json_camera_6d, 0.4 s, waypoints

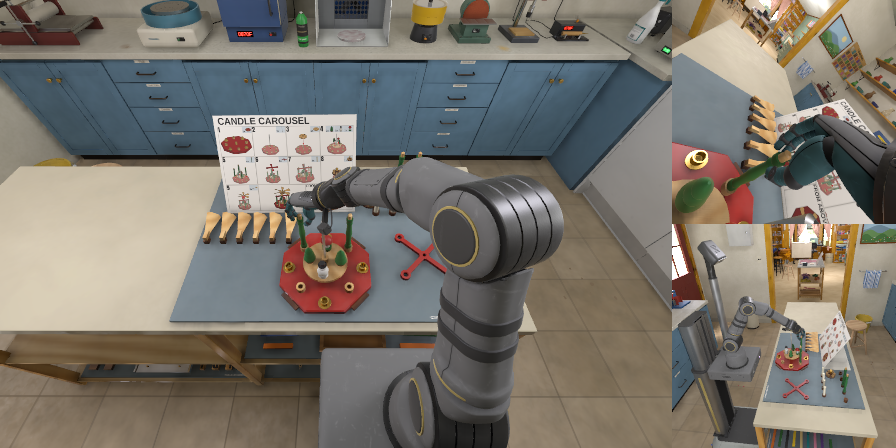R -90 -12 716, -13 55 83, -86 -49 18, 24, tips 13 21 105, 20 57 105, 6 58 105. Base. Head 0 52. Camera 722, 0 -62 -78
{"arm": {"position": [-0.090, -0.012, 0.716], "rotation": [-0.501, 0.683, -0.532, -0.855, -0.485, 0.182], "gripper": 0.024, "thumb": [0.013, 0.021, 0.105], "index": [0.020, 0.057, 0.105], "middle": [0.006, 0.058, 0.105]}, "base": [0.000, 0.000, 0.000], "head": [0.002, 0.901]}

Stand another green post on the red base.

{"arm": {"position": [-0.080, -0.057, 0.681], "rotation": [-0.554, 0.658, -0.510, -0.823, -0.527, 0.214], "gripper": 0.025, "thumb": [0.013, 0.020, 0.105], "index": [0.020, 0.058, 0.105], "middle": [0.006, 0.058, 0.105]}, "base": [0.000, 0.000, 0.000], "head": [0.000, 0.900]}
